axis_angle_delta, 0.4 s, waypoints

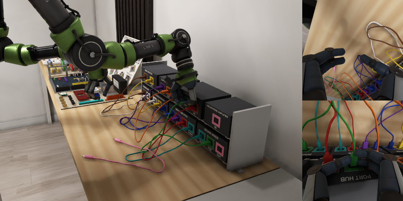R 621 -164 920, 1 15 -99, -14 98 15, 7, tips 0 -10 125, 12 13 130, -12 14 130. L 381 110 897, 2 -3 -100, 87 49 1, 32, tips 0 25 130, 12 -24 131, -12 -24 131. Base. Camera 114 -978 1305, 39 85 -36, 91 -42 0

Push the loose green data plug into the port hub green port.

right position: 1.6 0.0 0.4; rotation: -0.02 -0.97 -0.25 0.8; gripper: 0.0; thumb: 0.0 1.7 -1.3; index: 0.0 -1.8 -1.1; middle: 0.0 -2.0 -1.2
left position: 0.0 0.0 0.0; gripper: 3.2; thumb: 0.0 0.0 0.0; index: 0.0 0.0 0.0; middle: 0.0 0.0 0.0
base: 0.0 0.0 0.0
